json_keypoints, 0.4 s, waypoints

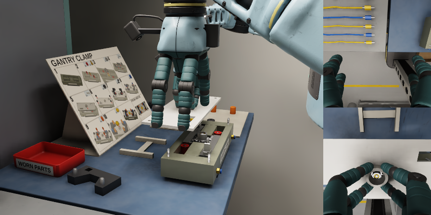R 422 -1 147, 2 1 -100, -1 -100 -1, 11, tips 20 -13 129, 19 14 130, -19 13 130, -19 -14 130. L 330 366 238, 0 0 -100, 0 -100 0, 112, tips 19 66 131, 19 -66 131, -19 -66 131, -19 66 131. Base. Camera 200 834 370, 32 -91 -26, -94 -33 0
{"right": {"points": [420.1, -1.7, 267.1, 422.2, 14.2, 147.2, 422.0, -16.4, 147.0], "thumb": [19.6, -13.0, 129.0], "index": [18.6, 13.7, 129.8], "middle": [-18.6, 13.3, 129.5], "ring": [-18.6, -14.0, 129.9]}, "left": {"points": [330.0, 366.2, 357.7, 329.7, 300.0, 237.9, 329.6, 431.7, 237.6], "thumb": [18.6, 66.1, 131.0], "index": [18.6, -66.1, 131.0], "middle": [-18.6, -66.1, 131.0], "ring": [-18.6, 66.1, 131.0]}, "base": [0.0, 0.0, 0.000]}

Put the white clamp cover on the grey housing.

{"right": {"points": [376.4, 1.3, 242.0, 377.0, 11.5, 122.0, 376.8, -8.5, 122.0], "thumb": [17.6, 10.0, 116.0], "index": [19.6, -23.3, 103.8], "middle": [-17.6, -23.7, 104.5], "ring": [-17.6, 24.0, 102.9]}, "left": {"points": [329.5, 365.9, 357.9, 329.5, 300.0, 237.9, 329.4, 431.7, 237.8]}}
